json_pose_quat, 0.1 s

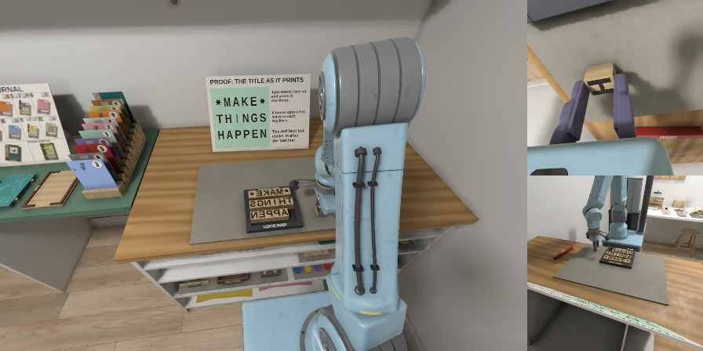R 418 -55 39, 0 1 -100, 100 0 0, 29. Camera 20 175 620, 68 -8 -72, -12 -99 0
{"arm": {"position": [0.418, -0.055, 0.039], "rotation": [0.000, -0.706, -0.709, -0.004], "gripper": 0.029}}

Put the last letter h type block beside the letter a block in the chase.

{"arm": {"position": [0.418, -0.055, 0.042], "gripper": 0.000}}
